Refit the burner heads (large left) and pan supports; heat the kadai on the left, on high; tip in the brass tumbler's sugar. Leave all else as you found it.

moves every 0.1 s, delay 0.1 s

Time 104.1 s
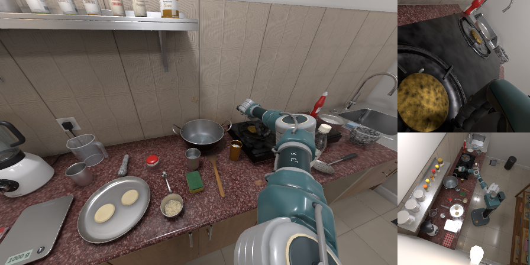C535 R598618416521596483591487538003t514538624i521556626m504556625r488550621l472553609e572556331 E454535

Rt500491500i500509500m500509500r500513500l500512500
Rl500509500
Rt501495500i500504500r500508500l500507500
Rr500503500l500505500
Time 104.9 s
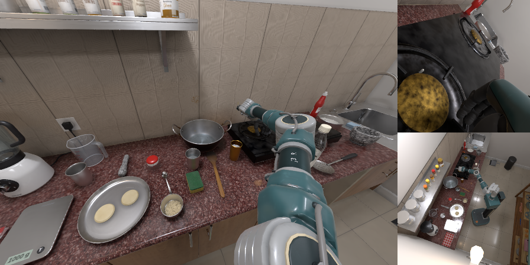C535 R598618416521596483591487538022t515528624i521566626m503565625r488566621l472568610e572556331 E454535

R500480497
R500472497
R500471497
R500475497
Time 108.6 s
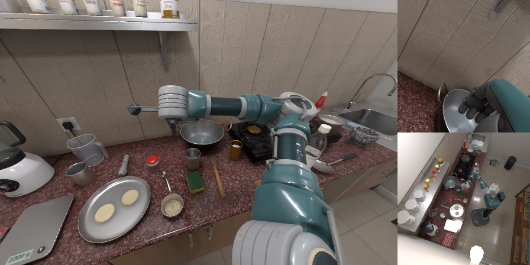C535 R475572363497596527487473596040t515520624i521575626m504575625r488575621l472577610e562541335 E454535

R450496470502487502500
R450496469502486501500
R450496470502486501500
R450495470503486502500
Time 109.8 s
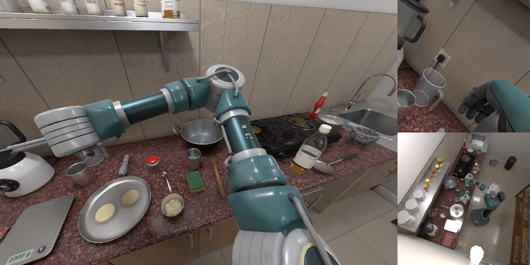C535 R414568329476593529441462572040t515520624i521575626m504575625r488575621l472577610e514526337 E454535

R465497479502490502500
R476498485501493501500e482498493
R488498491
hold
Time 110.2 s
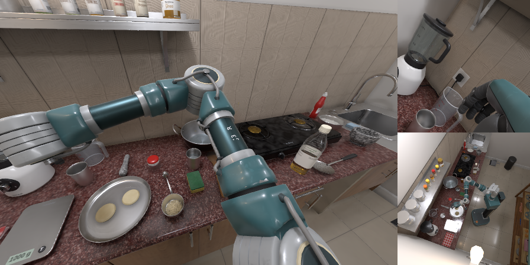C535 R399567321470592527432460562040t515520624i521575626m504575625r488575621l472577610e503525334 E454535

hold
hold
hold
hold
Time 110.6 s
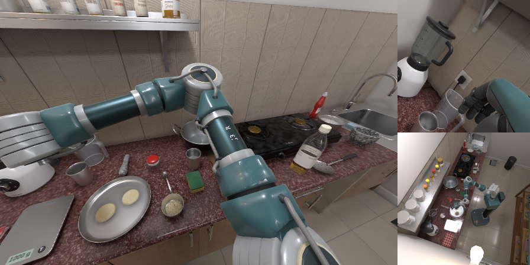C535 R398567320470592527432460561040t515520624i521575626m504575625r488575621l472577610e502524334 E454535

hold
R500500499
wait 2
B499499498
B498496490
B496492479
B495487466
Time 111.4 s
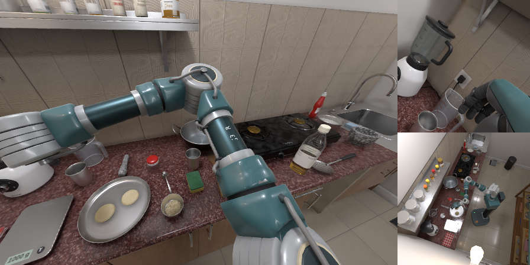C535 R398567320470592527432460561040t515520624i521575626m504575625r488575621l472577610e503524334 E454535

B492483456
B490479446
B488476437
R501499498 B487474429
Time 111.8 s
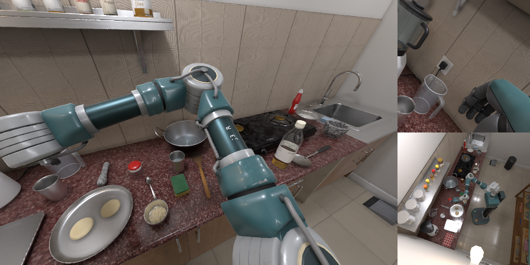C535 R398567320470592527432460561040t515520624i521575626m504575625r488575621l472577610e507524334 E454535

B486472423
B485470419
B484469416
B484468414
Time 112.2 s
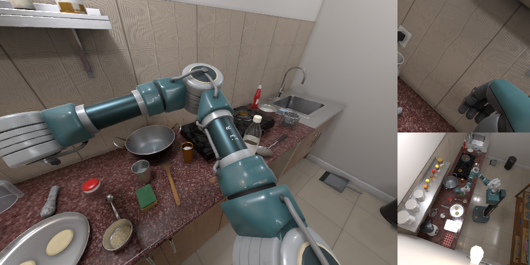C535 R398567320470592527432460561040t515520624i521575626m504575625r488575621l472577610e503524334 E454535

B484468414
B484469416
B484470420
R500500498501500500500 B486472425
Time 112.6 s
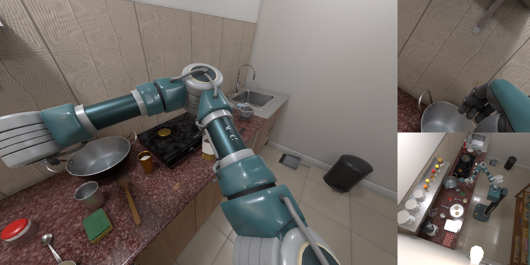C535 R398567320470592527432460561040t515520624i521575626m504575625r488575621l472577610e502524333 E454535

B487475431
B489478439
B491481448
B493484459
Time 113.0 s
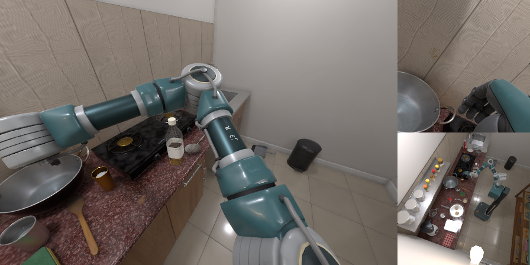C535 R398567320470591527432459561040t515520624i521575626m504575625r488575621l472577610e502524333 E454535

B495488470
B497493482
B499497492
hold
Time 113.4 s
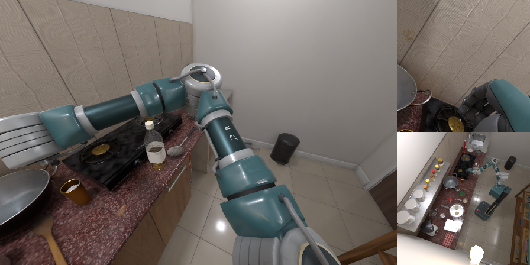C535 R397567320470591527432459561040t515520624i521575626m504575625r488575621l472577610e501525333 E454535

hold
hold
hold
R501500499
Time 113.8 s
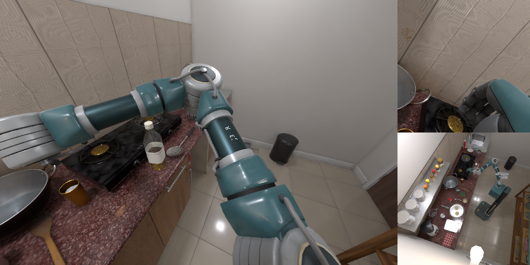C535 R398567320470591527432459561040t515520624i521575626m504575625r488575621l472577610e502525334 E454535

R500504498e500505500
R499511498e500512500
R500518498e500519500
R500523498e500524501
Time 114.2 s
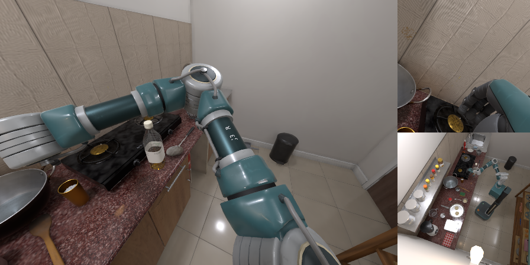C535 R398567320470591527432459561040t515520624i521575626m504575625r488575621l472577610e502524334 E454535

R500528498e499527502
R500527498e499526501
R500525498e500525501
R500522498e501524500
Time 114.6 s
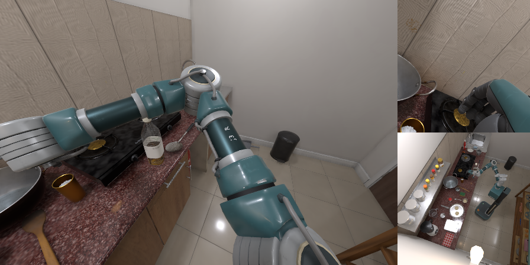C535 R398569320470591527432459561040t515520624i521575626m504575625r488575621l472577610e502527334 E454535

R500523498e500525501
R500521499e501523500
R500522499e501524501
R500522499e501523500
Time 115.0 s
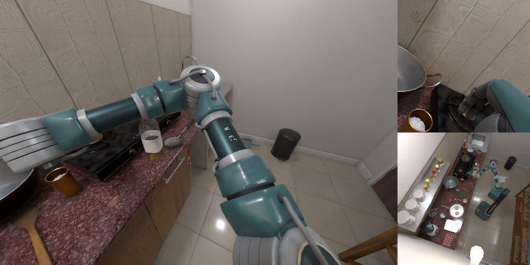C535 R398569320470591527432459561040t515520624i521575626m504575625r488575621l472577610e502525334 E454535

R500523498e500525501
R500522498e500523500
R500518498e501522500
R500512498e502517499
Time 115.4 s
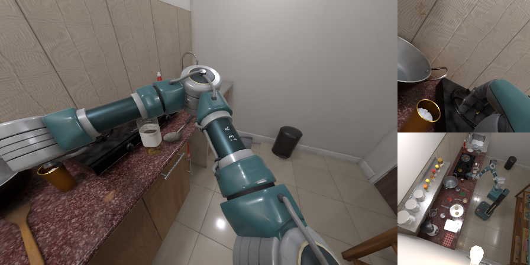C535 R398569320470591527432459561040t515520624i521575626m504575625r488575621l472577610e502525334 E454535

Re501509500
hold
R500499499
hold
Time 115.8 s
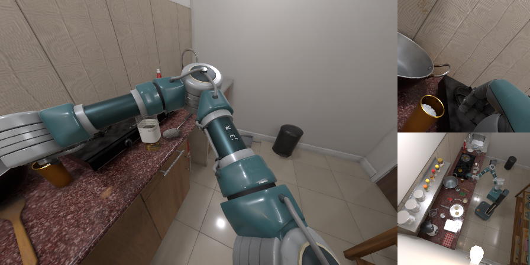C535 R398567320470591527432459561040t515520624i521575626m504575625r488575621l472577610e502524334 E454535

hold
hold
E511500
E537500
E572500
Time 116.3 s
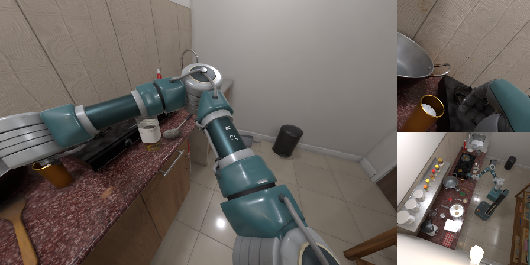C535 R398567321470591527432459561040t515520624i521575626m504575625r488575621l472577610e502525334 E454535

E606500
E629500
E636500
E626500
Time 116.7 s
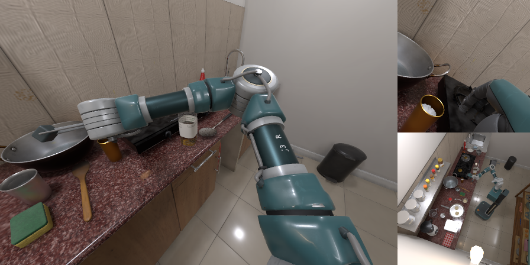C535 R444567355484591537463459584040t515520624i521575626m504575625r488575621l472577610e545525324 E478535

E598500
E561500
hold
hold
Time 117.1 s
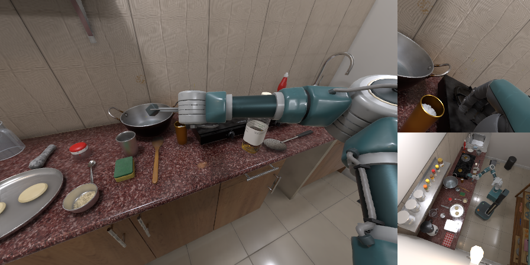C535 R497567367499591541498459591040t515520624i521575626m504575625r488575621l472577610e578525299 E501535

hold
hold
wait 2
R487500502501498500500
R473500507502496500500
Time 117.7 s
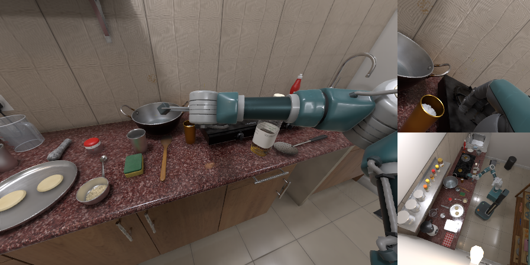C535 R500567367500591541501459591040t515520624i521575626m504575625r488575621l472577610e579525298 E502535

R459501511503494500500
R452501514504493500500
R449501514504493501500
R449500514505493501500
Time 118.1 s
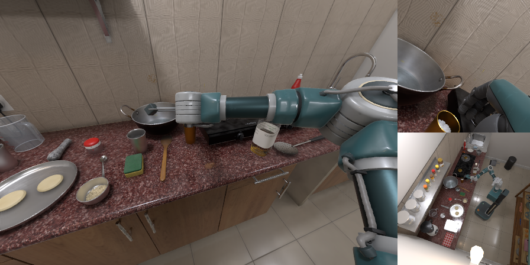C535 R487567371497590544494456590040t515520624i521575626m504575625r488575621l472577610e569526303 E502535

R449500514505493501500
R449500515505492501500
R452500514504492501500
R456501512504493500500
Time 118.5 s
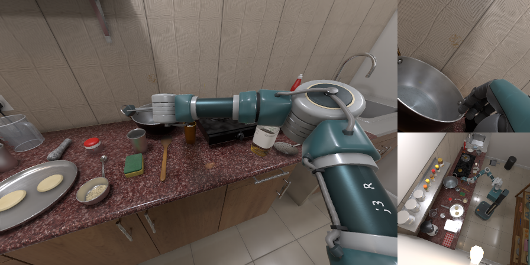C535 R466568378492587548486451586040t515520624i521575626m504575625r488575621l472577610e554528308 E502535

R466500509504495500500
R476500506503497501500
R488499503501498501500
hold
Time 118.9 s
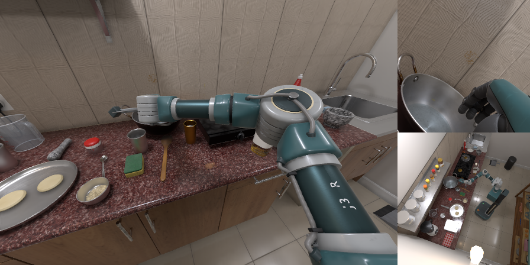C535 R452568382488585551480447583040t515520624i521575626m504575625r488575621l472577610e543531310 E502535

hold
hold
hold
R499510503
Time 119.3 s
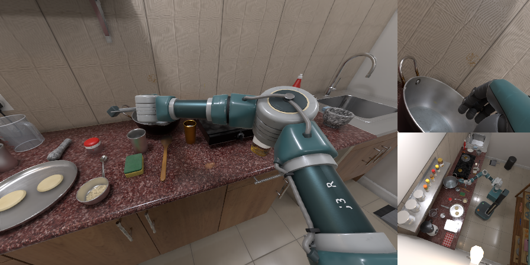C535 R451568383487585551479447582040t515520624i521575626m504575625r488575621l472577610e542531310 E502535

R499520506
R498529509500499500500
R498529509
R498527508
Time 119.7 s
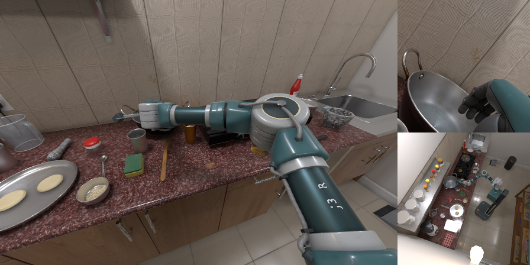C535 R450576386487585551478447582040t515520624i521575626m504575625r488575621l472577610e541535311 E502535

R498523507
R498522507
R497521507
R497522508e495521503
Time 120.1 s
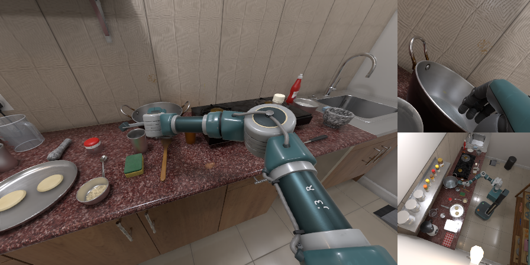C535 R450586389486585551478447582040t515520624i521575626m504575625r488575621l472577610e539541313 E502535

R498522508e495527504
R498522508e497531503
R498521507e497531502
R497519506e496530502
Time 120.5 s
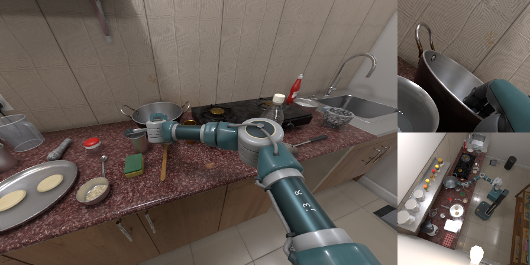C535 R449595392486585551478447582040t515520624i521575626m504575625r488575621l472577610e537551314 E502535

R498516505
R499510503e499518499
hold
hold
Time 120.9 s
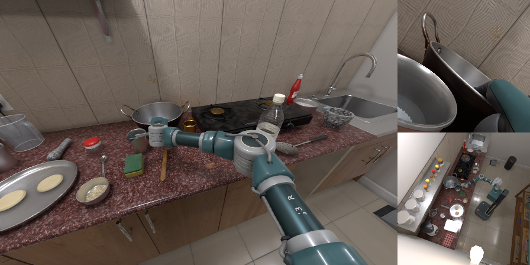C535 R448600394486585551478447582040t515520624i521575626m504575625r488575621l472577610e536560314 E502535

Rt500504500i500496500m500497500r500498500l500501500
Rt500506500i500494500m500495500r500495500
Ri500494500m500495500
Rt500504500i500494500m500495500r500495500
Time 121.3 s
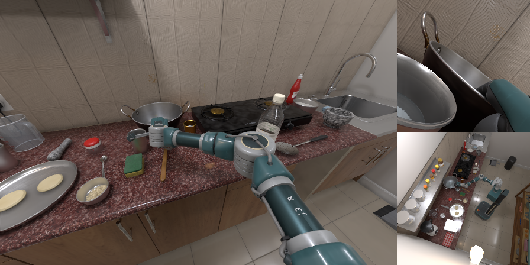C535 R448600394486585551478447582030t515525624i521569626m504570625r488570621l472578610e536561314 E502535

Rt500504500i500494500m500495500r500495500
Ri500494500m500495500r500496500
Rt500504500i500493500m500495500r500496500
Rt500504500i500493500m500495500r500496500
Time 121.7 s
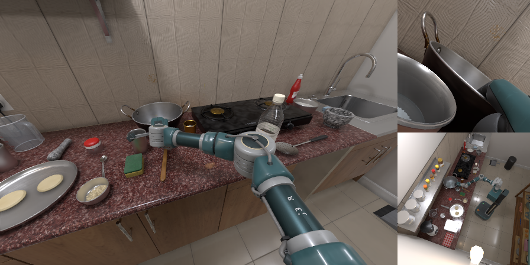C535 R448600394486585551478447582020t515528624i521563626m504565625r488566621l472578610e536561314 E502535

Ri500493500m500495500r500496500
Rt500503500i500493499m500495500r500495500
Rt500504500i500493499m500495500r500495500
Rm500494500r500495500
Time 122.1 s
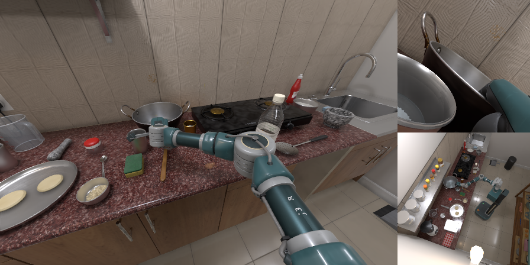C535 R448600394486585551478447582009t515532624i521554625m504558626r488560621l472578610e536561314 E502535

Rt500499500m500494500r500495500
Rt500501500i501500500m500497500r500495500l500501500
Rt501513496i500494498m500498498r500492500
Rt502527489i499487494m501495496r500494500l501500500
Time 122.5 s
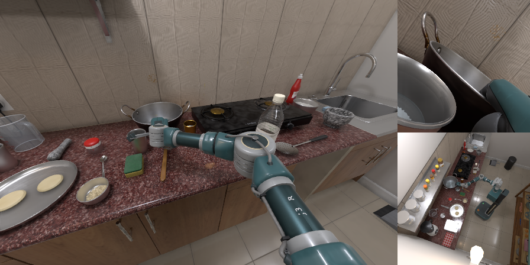C535 R448600394486585551478447582003t515533625i521550625m504553626r488554622l472578610e537561314 E502535

Rt504535483i498483491m501493495r500495500
Rt504532484r501495498l500499500
Rm500496499r501494497
Rt504531485i498483491r501493497l500498500
Rm500496498r501494497
Rl500498500
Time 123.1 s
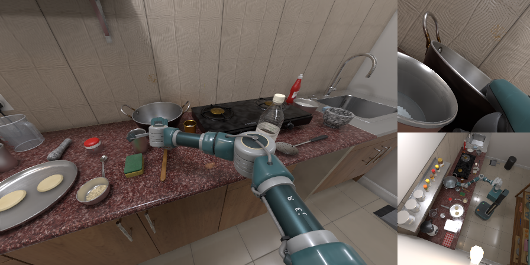C535 R448600394486585551477448582000t516537624i521549624m504549623r487549622l472576609e537561314 E502535

hold
R500498499501500500500
R500495499503500501500
R500490499504500502500
R501485498505501502500
R501480498506501502500
